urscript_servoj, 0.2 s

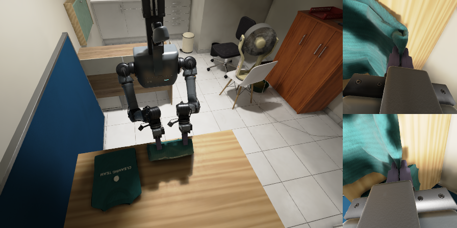R joints 39 -4 -20 101 -5 -105 -66, 628 -79 975, 58 3 -81, 82 0 58, 7. L joints 42 1 -30 100 24 -106 97, 626 81 974, 57 -4 -82, 82 0 57, 8. Torso joints 298. Base. Camera 1138 -112 1838, -65 13 -75, 19 98 1
servoj([0.6792, -0.0744, -0.3465, 1.7590, -0.0826, -1.8330, -1.1454]) # right
rq_move(236) # right
servoj([0.7304, 0.0223, -0.5198, 1.7529, 0.4122, -1.8489, 1.6931]) # left
rq_move(234) # left
set_torso([0.298])
set_base([0.000, 0.000, 0.0000])

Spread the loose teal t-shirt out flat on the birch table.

servoj([0.6818, -0.0746, -0.3459, 1.7557, -0.0824, -1.8314, -1.1455]) # right
rq_move(255) # right
servoj([0.7324, 0.0210, -0.5182, 1.7495, 0.4115, -1.8475, 1.6913]) # left
rq_move(254) # left
